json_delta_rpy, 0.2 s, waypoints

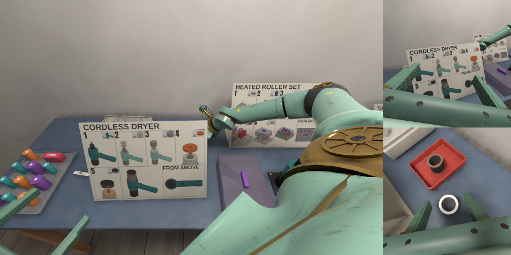R 485 -398 56, 58 21 -79, 34 -94 0, 67. L 349 83 291, 51 -85 -13, -85 -48 -23, 110. Base. Camera 99 -52 626, 54 -45 -71, -64 -77 0

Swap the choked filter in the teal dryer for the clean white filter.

{"right": {"position": {"x": 0.2, "y": 0.0, "z": -23.4}, "rotation": {"roll": 0.0, "pitch": 0.0, "yaw": -0.5}, "grip": 0.51}}
